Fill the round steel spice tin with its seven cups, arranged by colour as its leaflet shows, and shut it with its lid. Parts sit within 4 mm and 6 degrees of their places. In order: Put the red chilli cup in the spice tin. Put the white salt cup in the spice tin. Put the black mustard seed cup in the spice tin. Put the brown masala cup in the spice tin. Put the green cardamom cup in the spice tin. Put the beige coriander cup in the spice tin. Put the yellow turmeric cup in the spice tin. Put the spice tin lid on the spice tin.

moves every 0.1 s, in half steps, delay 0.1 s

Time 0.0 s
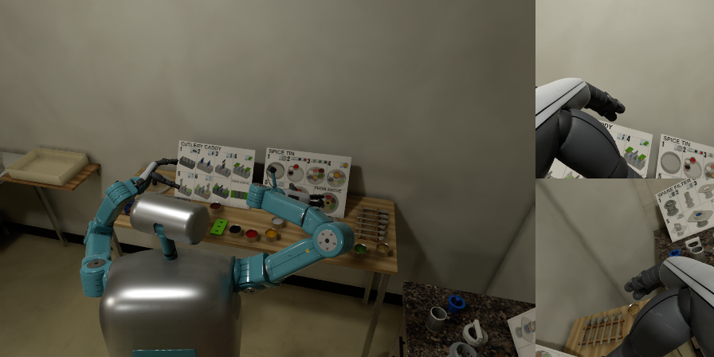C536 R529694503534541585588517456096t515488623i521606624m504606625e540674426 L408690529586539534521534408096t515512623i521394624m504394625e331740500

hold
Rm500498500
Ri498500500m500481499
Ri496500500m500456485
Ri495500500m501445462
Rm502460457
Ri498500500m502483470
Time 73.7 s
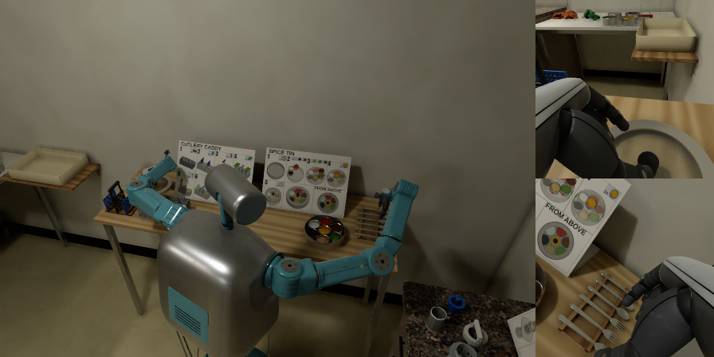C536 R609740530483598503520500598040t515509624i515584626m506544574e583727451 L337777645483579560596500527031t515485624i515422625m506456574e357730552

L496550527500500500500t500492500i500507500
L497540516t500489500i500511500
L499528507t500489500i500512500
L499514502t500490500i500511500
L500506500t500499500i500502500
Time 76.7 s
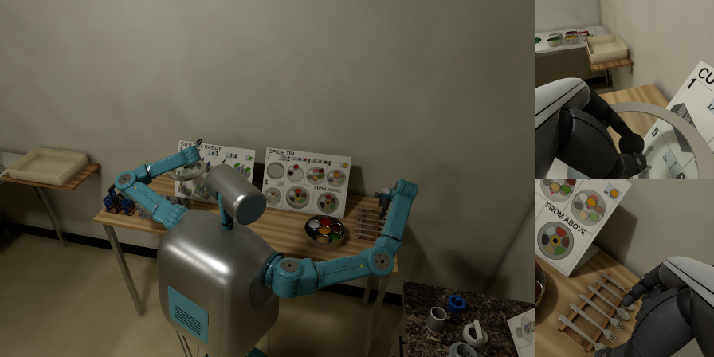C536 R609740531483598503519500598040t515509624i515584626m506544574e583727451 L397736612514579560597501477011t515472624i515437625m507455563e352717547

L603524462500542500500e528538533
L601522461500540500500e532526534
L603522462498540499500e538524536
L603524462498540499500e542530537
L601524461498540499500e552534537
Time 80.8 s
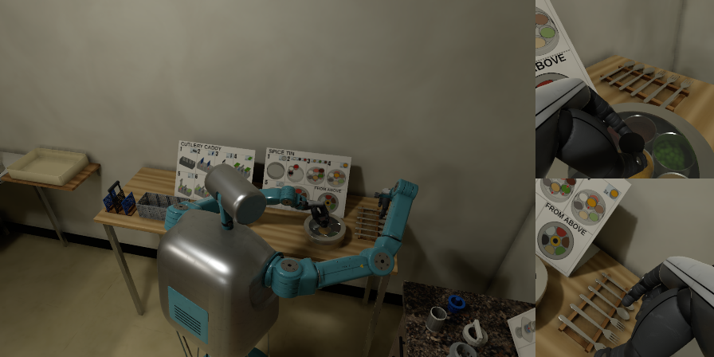C536 R609740531483598503520500598040t515509624i515584626m506544574e583727451 L557776551544579457430501429011t516471624i515436625m507455563e446751561

L500514500
L500512500
hold
hold
L500500500500500500500t502478493
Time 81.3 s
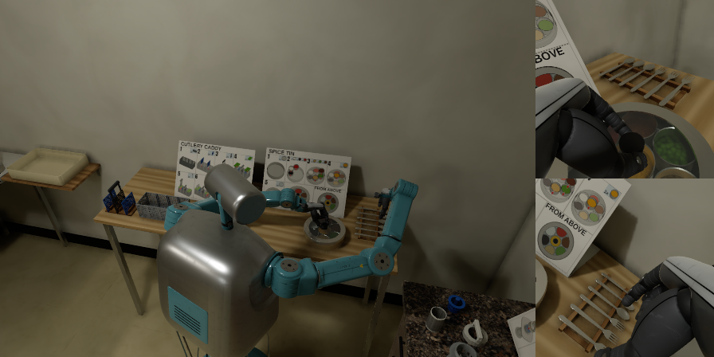C536 R609740531483598503519500598040t515509624i515584626m506544574e583727451 L557779551545578457430501429011t516471624i515436625m507455563e446752560

hold
hold
hold
L500500500
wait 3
Lt502479493i504521493
Lt501490497i502510497
Lt500501500i499500500
Li499499500
Lt500501500i500499500
Lt500502500i500498500
Lt500503500i500497500
Lt500506500i500493500m500501504
Li500495500m500502507
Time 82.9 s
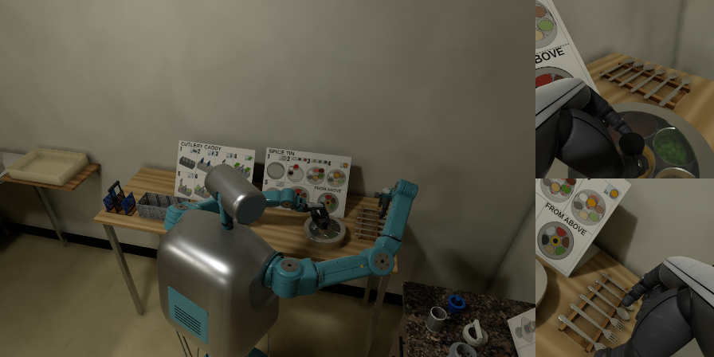C536 R609740531483598503520500598040t515509624i515584626m506544574e583727451 L557778551545578457430501429016t516475624i515433626m507455563e446752561

Lm500502508
Li500499500m499500506
L500488500m499500504
L500472500
L482456503m500500502
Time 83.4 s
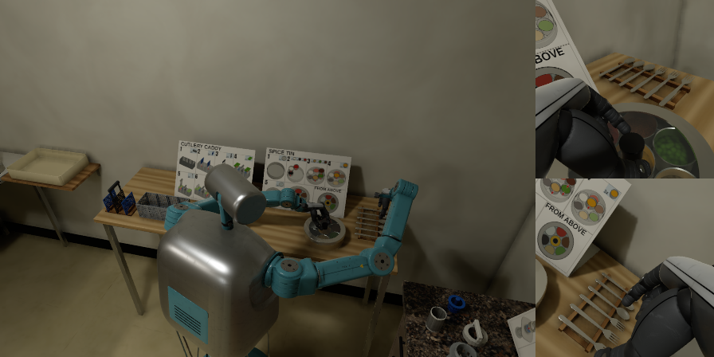C536 R609740531483598503520500598040t515509624i515584626m506544574e583727451 L557778551545578457430501429023t516480624i515427626m506457573e446752561

L451446509
L425444517
L412446519
L408450518e421478537
L408452518e421474531
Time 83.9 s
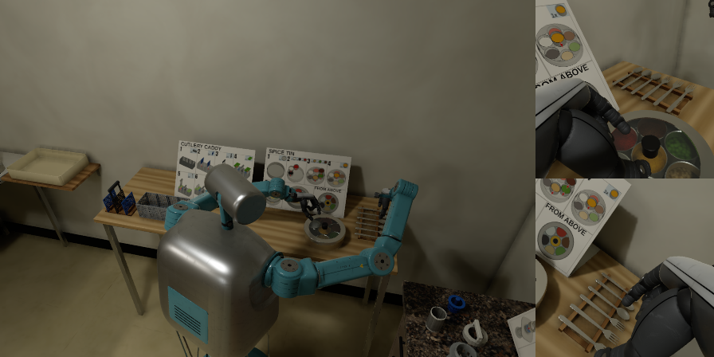C536 R609740531483598503519500598040t515509624i515584626m506544574e583727451 L543764553545578457430501428023t516480624i515427626m506457574e435748567

L410450520e420474526
L410450520
L422458517
L442470512
L467482506
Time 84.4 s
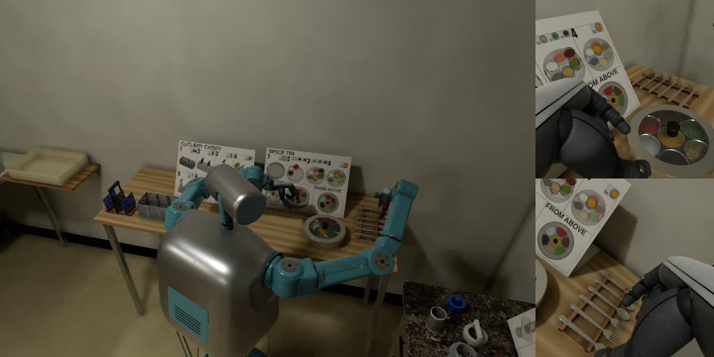C536 R609740531483598503519500598040t515509624i515584626m506544574e583727451 L520752558545578457430501428023t516480624i515427626m506457574e414742573

L487492503
hold
hold
hold
hold
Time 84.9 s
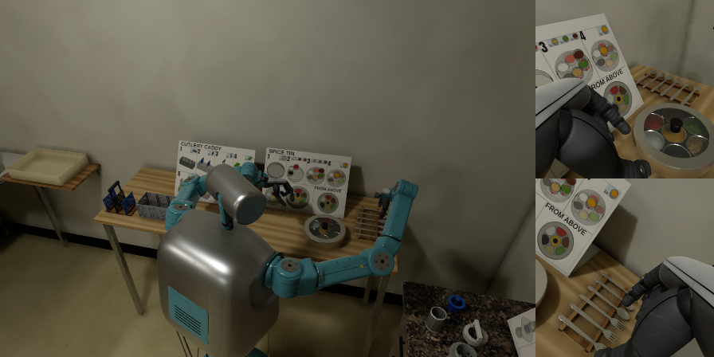C536 R609740531483598503520500598040t515509624i515584626m506544574e583727451 L516749559545578457430501429023t516480624i515427626m506457574e410741574

L500500500
hold
hold
hold
hold
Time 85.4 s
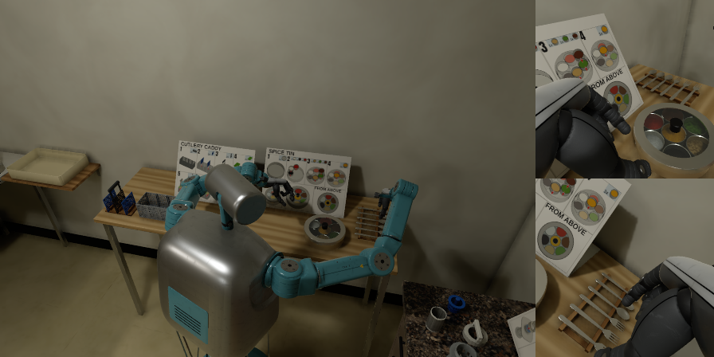C536 R609740531483598503520500598040t515509624i515584626m506544574e583727451 L516749559545578457430501429023t516480624i515427626m506457574e410741574

done
